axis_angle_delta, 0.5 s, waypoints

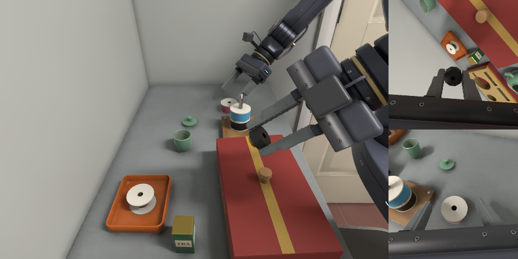R 505 -282 65, 66 36 -67, 48 -88 0, 78. L 475 138 210, 74 -11 -66, -42 69 -58, 30. Base. Camera 528 408 415, 13 -80 -58, -99 -11 -6

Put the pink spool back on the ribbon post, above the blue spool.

right position: 1.4 0.7 -4.5; rotation: 0.03 -0.52 0.86 0.7
left position: 0.0 0.0 0.0; gripper: 0.0
base: 0.0 0.0 0.0
